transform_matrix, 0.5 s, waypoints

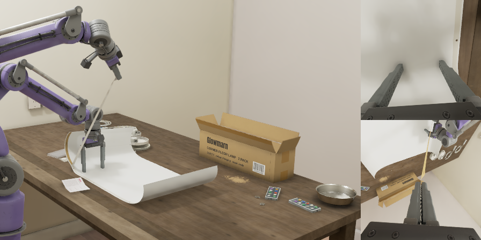R 405 -192 472, 67 35 -66, 15 80 58, 1. L 564 133 13, 0 0 -100, -98 19 0, 79. Camera -850 -1520 768, 75 62 -24, 64 -77 2
right matrix: -0.730 0.149 0.667 0.405 0.484 0.801 0.351 -0.192 -0.482 0.579 -0.658 0.472; gripper: 0.001
left matrix: -0.194 -0.981 -0.001 0.564 -0.981 0.194 -0.002 0.133 0.003 0.000 -1.000 0.013; gripper: 0.079

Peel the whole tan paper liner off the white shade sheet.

right matrix: -0.750 0.140 0.646 0.385 0.517 0.733 0.442 -0.264 -0.412 0.666 -0.622 0.478; gripper: 0.000
left matrix: -0.193 -0.981 0.000 0.564 -0.981 0.193 -0.004 0.133 0.004 -0.001 -1.000 0.008
